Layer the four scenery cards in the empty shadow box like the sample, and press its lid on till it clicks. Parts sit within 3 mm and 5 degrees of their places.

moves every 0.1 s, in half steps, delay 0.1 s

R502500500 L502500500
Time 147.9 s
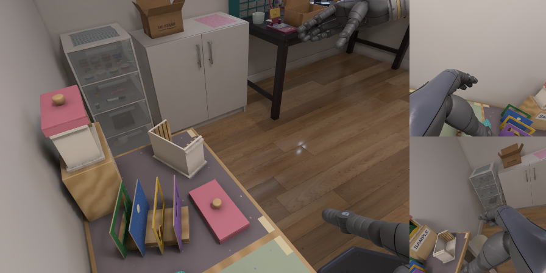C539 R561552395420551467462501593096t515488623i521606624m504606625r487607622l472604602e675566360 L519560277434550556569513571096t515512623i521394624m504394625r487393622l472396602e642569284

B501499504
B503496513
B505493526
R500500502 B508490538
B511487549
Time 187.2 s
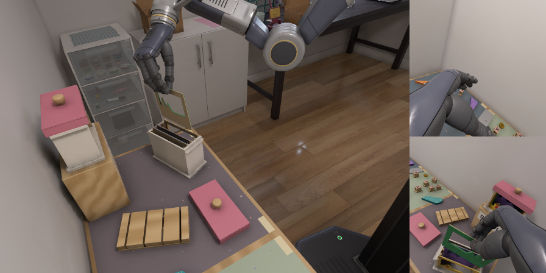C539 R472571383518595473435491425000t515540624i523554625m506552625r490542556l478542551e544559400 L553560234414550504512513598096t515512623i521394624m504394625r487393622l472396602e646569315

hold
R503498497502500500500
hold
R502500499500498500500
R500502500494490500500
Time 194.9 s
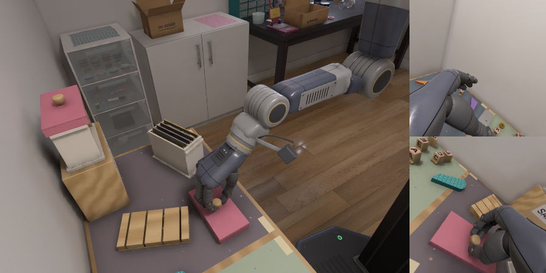C539 R498619336493600496413491452014t515532625i524562625m506562626r490540564l479540558e591576390 L553560234414550504512513598096t515512623i521394624m504394625r487393622l472396602e646569314

R499460506t501515495i499493498m500491496r500500497l501500497
R494434515500494500500t501512496i499495498m500493497r500500497
R488414524500492500500l501501498
R484404531500490500500r500500497l500500498
R480402536500488500500t500514496l500500498
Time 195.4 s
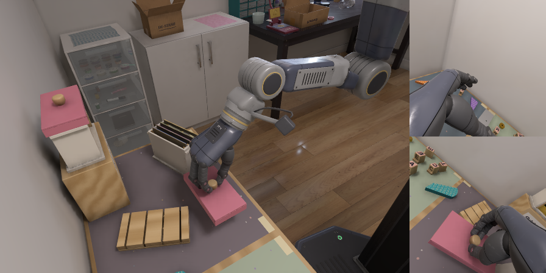C539 R495600340493600496415491447014t516532624i523561625m506561626r490540560l479540554e587576389 L553560234414550504512513598096t515512623i521394624m504394625r487393622l472396602e646569315

R474410547500484500500r500501497l500500498
R466424561500484500500t501516495i499494498m500492497l500501498
R458444574498482500500t501517494i499493498m500491496
R454462583500480498500t501515495i499494498m500492496r500501499l500501499
R450482590500480498500t500513496m499493497l500501499
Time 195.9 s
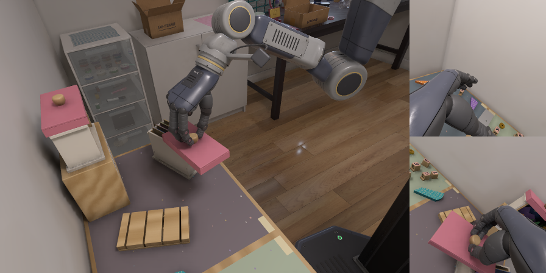C539 R485582358494600494425491434014t516532624i524561625m507561626r490541557l478541552e571573389 L553560234414550504512513598096t515512623i521394624m504394625r487393622l472396602e646569315

R449498592500482500500t500515495m499492496r499501499
R453510587500482500500t501517495i499493498m499491497r499501499
R460520576500484500500t501518494m500491496e457480532
R473526551500490502500
R487528526501494502500m500490496r500501500
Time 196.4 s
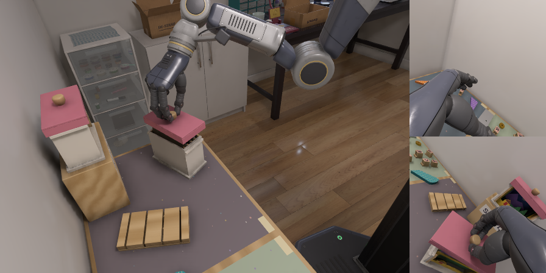C539 R473586379495600493436491424013t515533624i524561625m506561626r490542556l478542551e559568395 L553560234414550504512513598096t515512623i521394624m504394625r487393622l472396602e646569315

R498516508t500514496i499494498m500491497
R502504500t500512496i499495498m500493497
hold
hold
Ri499495499
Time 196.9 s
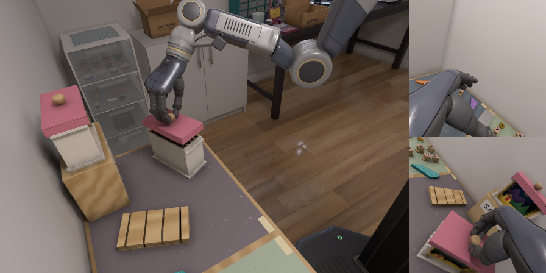C539 R472588380494600493437491423014t515532624i524561625m506561626r490543556l478542551e559568395 L553560234414550504512513598096t515512623i521394624m504394625r487393622l472396602e646569315

hold
hold
R502498499
hold
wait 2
R504506499500498502500
